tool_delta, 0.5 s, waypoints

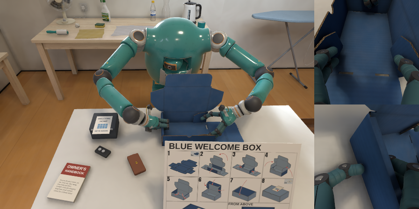R 37 712 670, 59 72 38, 81 -52 -27, 11, tips 0 -13 125, 12 15 130, -12 16 130. L 247 688 654, -78 62 -2, -3 -1 100, 107, tips 0 62 146, 12 -62 147, -12 -62 147. Base. Camera 734, 1 64 77, 100 -1 0

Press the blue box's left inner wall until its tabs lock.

R494495510500502502489t500504500i500492496m500493497 L510499515500500500506t500505498i500498500m500500500 B500500500
